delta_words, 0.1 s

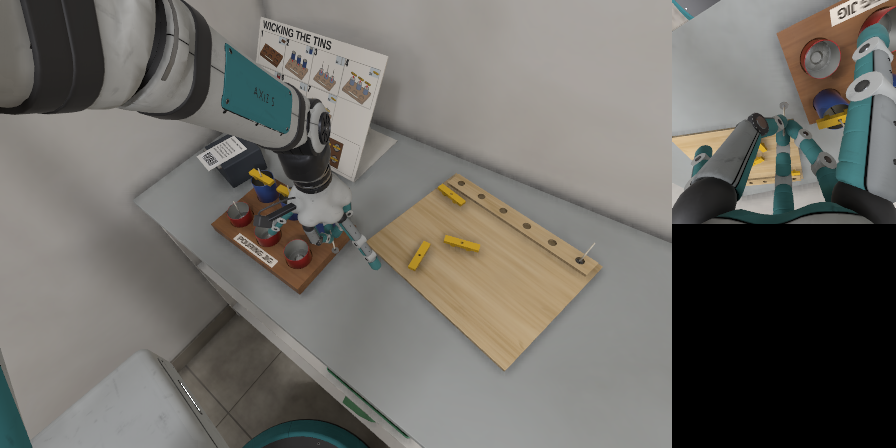R -76 537 381, 4 100 2, 43 -4 90, 0, tips 0 -7 146, 105 -34 136, 5 6 148, -6 7 147, -104 -34 136. Base. Camera 672, -10 80 60, 99 12 0

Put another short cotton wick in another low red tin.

R left 50 up 5 away 25 cw 1 tipleft 1t500502499i500500500m498496498r502497498l501500500 B500500500
